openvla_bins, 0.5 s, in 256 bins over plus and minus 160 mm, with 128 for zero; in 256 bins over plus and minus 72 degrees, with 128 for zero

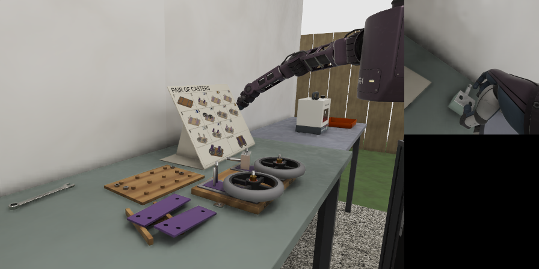R 142 -53 1425, -9 99 10, -80 -13 59, 24, tips 13 14 90, 14 65 91, 6 36 62, -8 34 56, -18 33 50. Base. Camera 307, 1 -98 -21

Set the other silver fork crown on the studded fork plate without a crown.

128 146 132 128 128 128 77 128 128 128 128 128 128 128 128 128 128 128 128 128 128 128 128 128 128
